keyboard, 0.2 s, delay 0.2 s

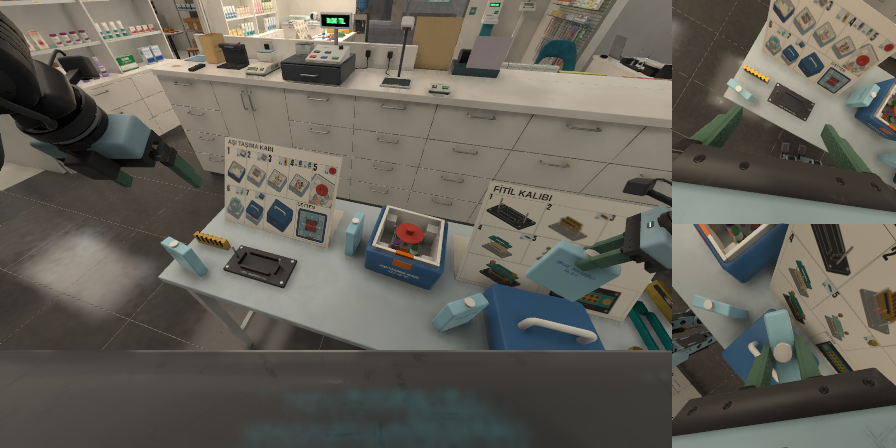R 505 377 256, -24 95 22, 69 0 72, 30. L -299 225 313, 0 91 42, 100 0 -1, 110. Base. Head 0 47. Camera 621, 0 73 68, 100 0 0

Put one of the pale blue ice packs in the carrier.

R> a44 r7 w21 q4 x11
